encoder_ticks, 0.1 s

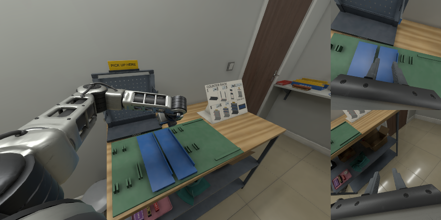R joints 22 108 -59 119 142 -6 122, 391 -394 125, 67 31 -67, 42 -91 0, 35. L joints 89 50 -98 104 -126 97 112, 505 328 161, 31 52 -80, 85 -52 -1, 35. Torso joints 469. Base. Head 35 30. Camera 114 52 518, 71 50 -50, 57 -82 0
2300,3271,1381,3407,3660,1977,3433,35,3065,2619,935,3228,609,3152,3328,35,469,0,0,2048,2445,2388

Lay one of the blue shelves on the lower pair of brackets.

2302,3272,1379,3408,3661,1976,3432,35,3017,2514,929,3161,585,3150,3384,35,469,0,0,2048,2443,2388
